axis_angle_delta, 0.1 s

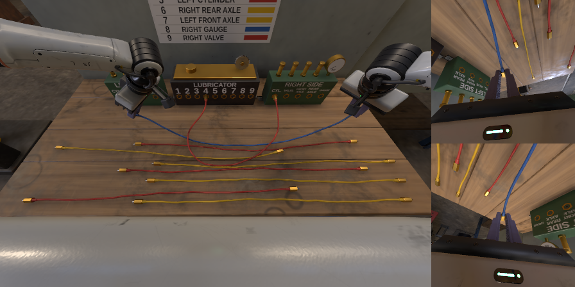R 523 -486 130, 30 -49 -82, 84 54 -1, 14. L 517 285 131, 21 53 -82, -94 35 -1, 14. Base. Head 0 57. Camera 139 0 519, 54 0 -84, 0 -100 0

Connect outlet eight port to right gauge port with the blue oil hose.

right position: 1.1 -1.0 0.5; rotation: -0.13 0.07 0.99 7.6; gripper: 0.0
left position: 1.0 -4.4 0.7; rotation: -0.19 -0.13 -0.97 7.7; gripper: 0.0
base: 0.0 0.0 0.0
head: 0.0 -0.1
